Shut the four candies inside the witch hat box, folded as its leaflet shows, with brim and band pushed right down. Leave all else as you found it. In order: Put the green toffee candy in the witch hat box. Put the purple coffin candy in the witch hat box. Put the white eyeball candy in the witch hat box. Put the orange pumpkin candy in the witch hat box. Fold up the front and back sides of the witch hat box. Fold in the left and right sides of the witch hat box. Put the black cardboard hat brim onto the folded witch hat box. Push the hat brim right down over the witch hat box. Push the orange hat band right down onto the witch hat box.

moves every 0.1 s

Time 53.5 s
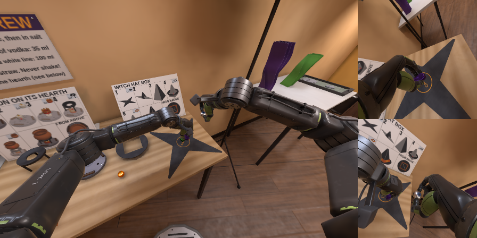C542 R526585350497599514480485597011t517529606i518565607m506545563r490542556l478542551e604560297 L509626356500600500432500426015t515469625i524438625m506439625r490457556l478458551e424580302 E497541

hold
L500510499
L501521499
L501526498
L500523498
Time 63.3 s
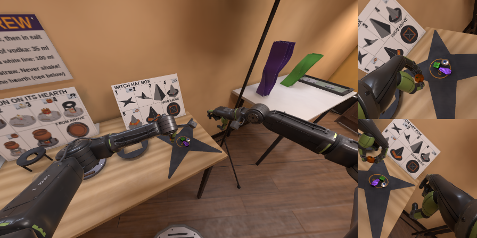C542 R545612366481595523438470573029t516516607i516578607m506543574r490540566l479539560e619569279 L492627355501600500517500401022t515475625i524439626m506439626r490458556l478458551e425586300 E497541

L521498514500485501500
R498498498 L510499506500492500500
hold
hold
hold
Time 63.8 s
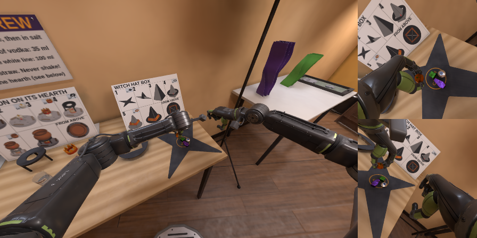C542 R545612366481595523438470573029t516516607i516578607m506543574r490540566l479539560e619569279 L498626359500600500531500405022t515475625i524439626m506439626r490458556l478458551e435586303 E497541

hold
L500499499
R499500499 L499499499
R498500499
L498499499
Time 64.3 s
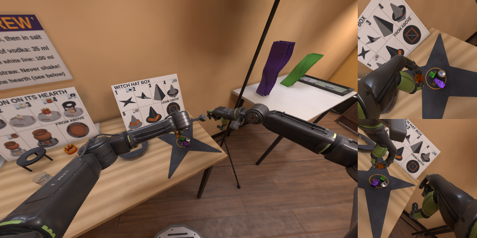C542 R545612366481595523438470573029t516516607i516578607m506543574r490540566l479539560e619569279 L498626359500600500530500405022t515475625i524439626m506439626r490458556l478458551e435586303 E497541

hold
hold
hold
L498510500
L498521501
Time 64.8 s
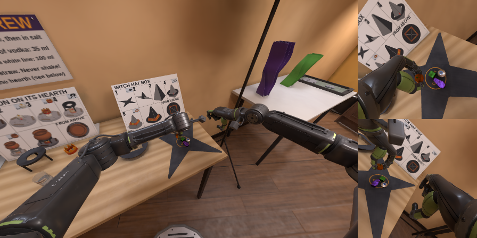C542 R545612366481595523438470573029t516516607i516578607m506543574r490540566l479539560e619569280 L498630360500600500530500405022t515475625i524439626m506439626r490458556l478458551e435587302 E497541

L498525501
L498522500
L498520499
L499516499t500492498i500504498m500504498r500499500e502504498
L500508499t500497500i500501500m500501500
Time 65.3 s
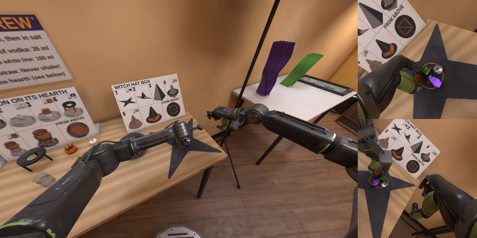C542 R545612366481595523438470573029t516516607i516578607m506543574r490540566l479539560e619569279 L497641360500600500530500405022t515475625i524439626m506439626r490458556l478458551e436592300 E497541

Lt500501500i500499500m500499500r500501500
L499499499t500503500i500496500m500497500r500501500
Lt500505500i500495500m500495500
Lt500508499i500488499m500488499r500501504l500502504
Li500491500m500491500l500501503
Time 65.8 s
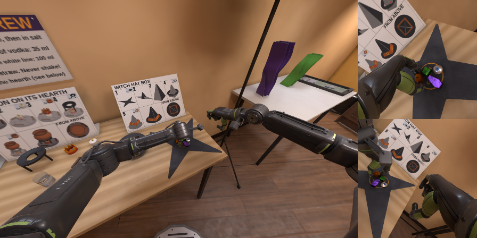C542 R545613366481595523438470573029t516516607i516578607m506543574r490540566l479539560e619570279 L497641360500600500530500405037t515482625i524430625m506430625r491459558l478460553e436592300 E497541

Lt500503499i500495500r500501507l501502506
Lt500497500m500499500
Lt500495500r500500504l500500503
Ll500500502
Lr500500502l500500502
hold
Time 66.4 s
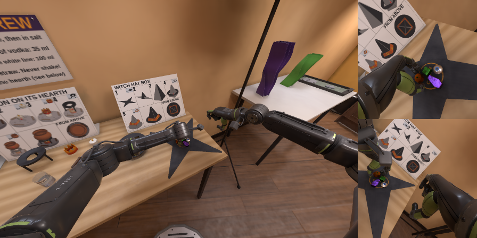C542 R545612366481595523438470573029t516516607i516578607m506543574r490540566l479539560e619570279 L497641360500600500530500405038t515480624i524427626m506427625r491460565l479461559e436592300 E497541

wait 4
L498499499
hold
hold
hold
L499490499t500502500i500497500m500498500
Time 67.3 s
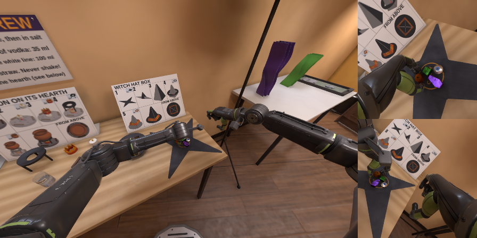C542 R545612366481595523438470573029t516516607i516578607m506543574r490540566l479539560e619570279 L497641360500600500530500405038t515480624i524427626m506427625r491460566l479461559e436592300 E497541

L499480499
L499474499
L499473499
L499477499
L499484499
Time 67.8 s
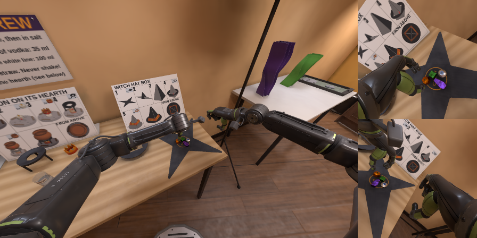C542 R545612366481595523438470573029t516516607i516578607m506543574r490540566l479539560e619570280 L497629360500600500530500405042t515481624i524424626m506425625r491460566l479461559e435587302 E497541

L499491499
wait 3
Lt500501500i499499500
Lt500507501i498491501m499508497
Lt500518501i495480501m499523480
Lt500526500i493477500m500530461
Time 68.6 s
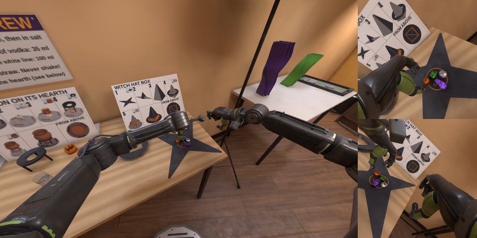C542 R545612366481595523438470573029t516516607i516578607m506543574r490540566l479539560e619570279 L497628360500600500530500405046t515485625i523419626m506430623r491460566l479461559e435586302 E497541

Lt500524498i494479497m501521455
Li496489497m501508471
hold
Lm500500496
hold
hold
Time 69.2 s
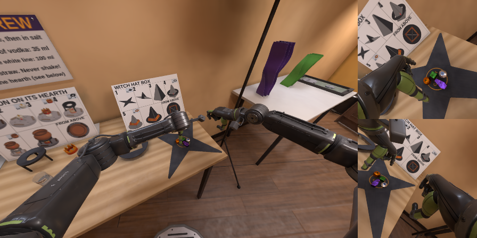C542 R545612366481595523438470573029t516516607i516578607m506543574r490540566l479539560e619570279 L497628360500600500530500405072t515512623i515395624m506456574r491460566l479461559e435586302 E497541

hold
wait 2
R499504494497507499500 L489499505500503500500t500492501i499508501
R500509489495515499500 L478501512500508500500t501484501i500517499
R500513484494521499500 L467502517500512500500t501485499i500516497e469494496
R501515482493525498500 L461503520501515500500t500488494i500514488
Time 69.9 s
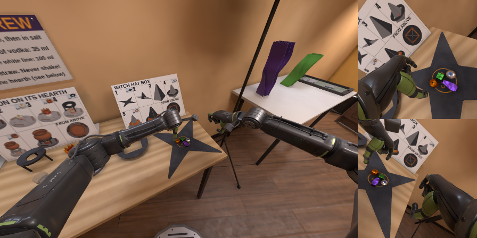C542 R545616362486597520453476585029t516516607i516578607m506543574r490540566l479539560e619571278 L489629365499600500520500402050t515498624i515411623m506456574r491460566l479461559e427585301 E497541

R502517481492527498500 L458504522501518500500t500489487i501512484
R502518482492528498500 L457505520500521499500t500489485i500506491
R502518482492528498500 L459505516500523499500t500495491i501503494
R502518481492527498500 L461505511501523500500i500499500
R502517482492526498500 L469504505501518500500t500498500i500503499m500500499r500500499l500500499
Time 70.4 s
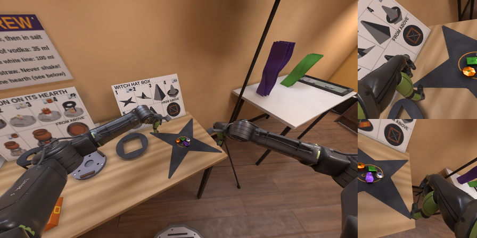C542 R548627352496599510500490600029t516516607i516578607m506543574r490540566l479539560e616578281 L467632375500600500481500402032t516486609i516422609m506456574r491460566l479461559e409583295 E497541

R502516483492524498500 L478502501501513500500t501498497i500501498m500501500r500500501l500500501
R501513486493519498500 L490501499t500498500i500502499m500501500r499500500l501500500
R501509490495513499500 L497500499500502500500t500496499i501503498m500500497r499500498l501500498
R501504494497507499500e495501506 L500499499t500500499i500499500m500499500r499500500l501500500
Lm500500501r500500501l500500501
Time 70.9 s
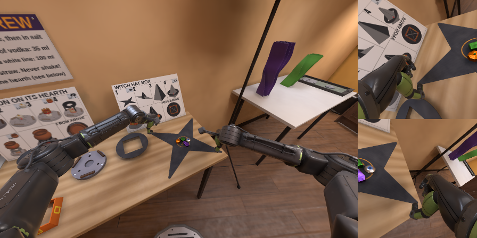C542 R549633346500600500531500595029t516516607i516578607m506543574r490540566l479539560e611582285 L462633375500600500469500405027t516482608i516425607m506456572r490460564l479461558e405583293 E497541

hold
R499499499500500500500
hold
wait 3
L501500498
Le501498501
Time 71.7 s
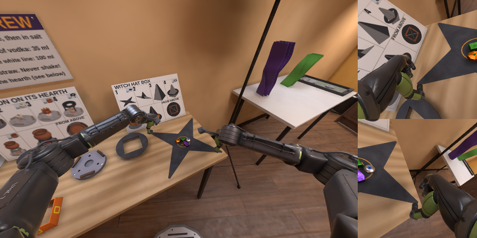C542 R549633346500600500531500595029t516516607i516578607m506543574r490540566l479539560e610582286 L462633375500600500469500405029t516484607i516422608m506457574r490460566l479461560e405583293 E497541

hold
hold
hold
R499510499 L500510499
R499522500 L500522500
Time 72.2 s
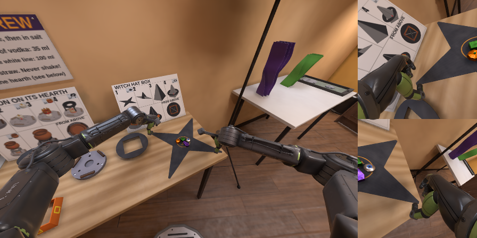C542 R549636346500600500531500595029t516516607i516578607m506543574r490540566l479539560e610583285 L462636375500600500469500405029t516484607i516422608m506457574r490460566l479461560e405583293 E497541

R499526500 L501527500
R500524500 L501524499
R500520499 L500520499
R500515499 L500515499
R499508499 L500508499
